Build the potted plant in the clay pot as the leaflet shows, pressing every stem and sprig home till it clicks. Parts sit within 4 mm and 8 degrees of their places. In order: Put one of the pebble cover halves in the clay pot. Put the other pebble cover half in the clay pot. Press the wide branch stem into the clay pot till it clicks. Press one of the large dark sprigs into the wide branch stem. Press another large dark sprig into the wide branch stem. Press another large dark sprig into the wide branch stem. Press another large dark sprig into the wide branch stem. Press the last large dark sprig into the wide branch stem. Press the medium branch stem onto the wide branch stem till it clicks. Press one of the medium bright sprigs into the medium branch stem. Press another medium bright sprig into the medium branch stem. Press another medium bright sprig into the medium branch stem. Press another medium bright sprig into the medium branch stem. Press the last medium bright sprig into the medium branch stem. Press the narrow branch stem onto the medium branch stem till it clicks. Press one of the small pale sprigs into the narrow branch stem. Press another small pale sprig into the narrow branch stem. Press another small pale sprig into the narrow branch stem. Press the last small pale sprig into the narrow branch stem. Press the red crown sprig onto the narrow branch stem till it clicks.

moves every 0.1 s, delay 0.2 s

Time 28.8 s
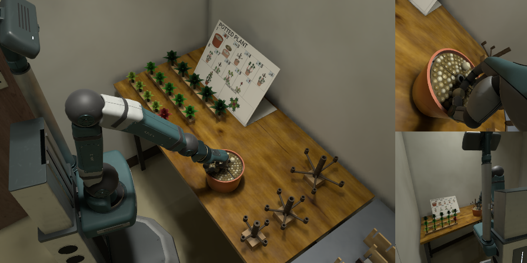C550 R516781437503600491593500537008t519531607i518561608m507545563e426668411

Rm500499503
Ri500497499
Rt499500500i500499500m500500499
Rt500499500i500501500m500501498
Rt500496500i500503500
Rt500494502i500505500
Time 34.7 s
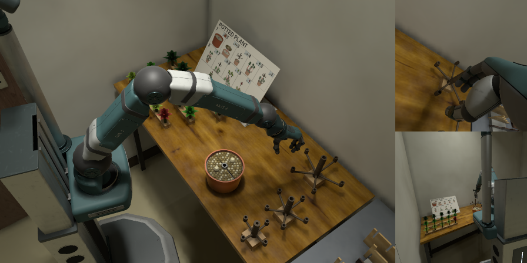C550 R577751440501600494597501525040t515519625i524574625m506573625e473657419

R547507502501502499500
R540508502m500501500
R535508501501501499500
R527509500
R519509500
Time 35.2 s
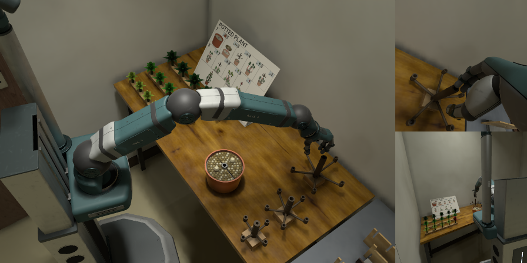C550 R603754441500600495598501522035t515521625i524572625m507572625e491679421

R510505501
R504501501500500499500
R501499500
hold
R500501500
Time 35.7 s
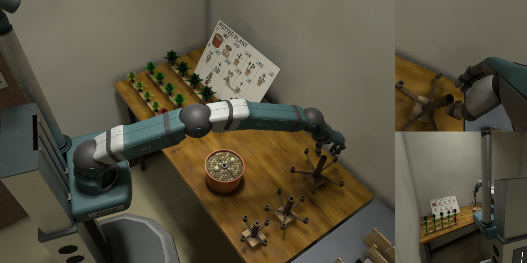C550 R612758441500600495598501521036t515521625i524572625m506573625e498692421

R500508500
R500515500
R501521500
R500525500
R500524500
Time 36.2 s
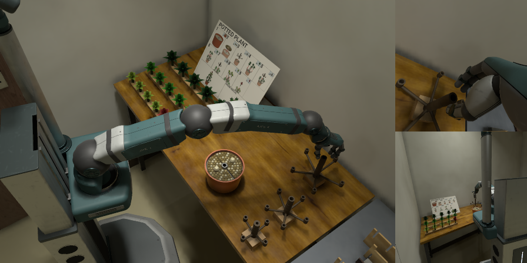C550 R612762441501600495598500521036t515521625i524572625m506573625e498693421

R500520500
R500516500
R500512500
R500507500
hold
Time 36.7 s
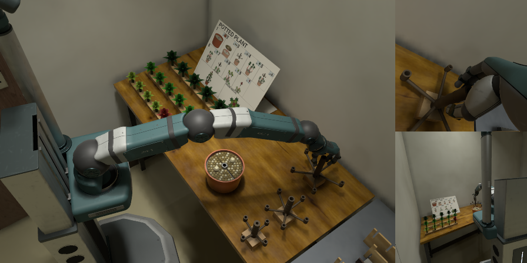C550 R612773441501600495598500521036t515521625i524572625m506573625e499698421

hold
Rt500506500i500495500m500495500
hold
Ri500495500m500495500
Rt500505500i500495500m500495500
Rt500505500i500495500m500495500
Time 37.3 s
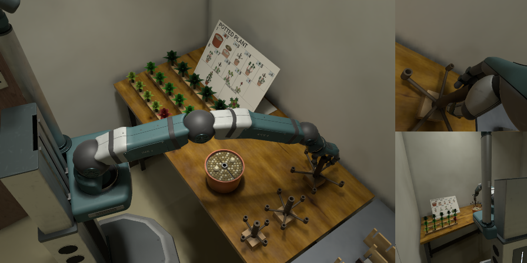C550 R612774441501600495598500521028t515525625i524568625m506569625e500699421

Ri500495500m500495500
Rt500505500i500495500m500495500
Rt500500499i500499500m500495500
Rt500502499i500498499m500499499
Rt501512496i499494498m500496497
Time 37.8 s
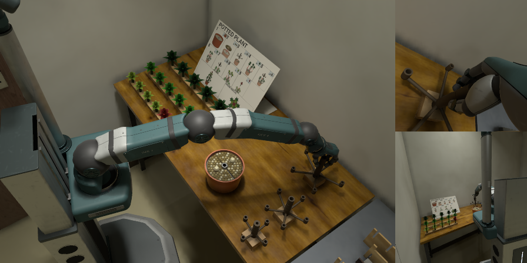C550 R612774441501600495598500521016t515531625i524562626m506562626e500699421

Rt502522493i498490497m500492496
Rt502525491i498488496m499490495
hold
Rm499489495
Rt502523491i497487495
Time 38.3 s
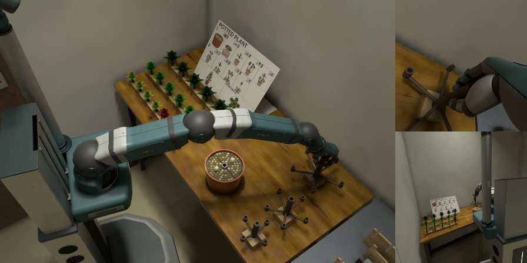C550 R612774441501600495598500521013t515533624i524561625m506561625e500699421

Rt503524491
hold
R500498500t503525490i498486495m500488495
R500488500
R499477500
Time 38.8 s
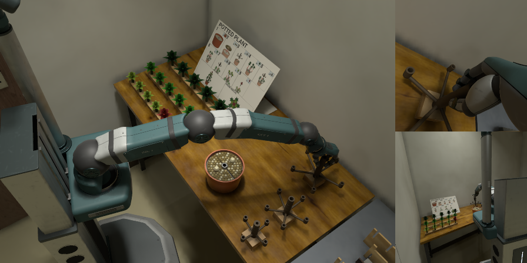C550 R612774441501600495598500521012t515533624i524561625m506561625e500699421

R495470500
R489467500
R477468500
R464471501500499500500
R455474501
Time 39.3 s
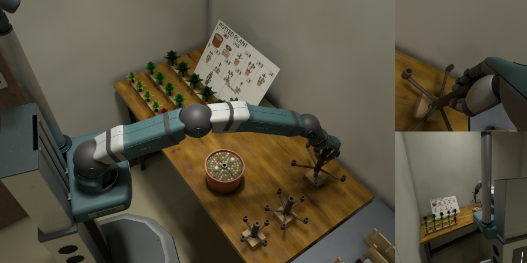C550 R610762441501600495598500521012t515533624i525560625m506561625e497690421

R450478501500499500500
R448481500
R447483500500499501500
R446485501500498501500
R446487502500498501500
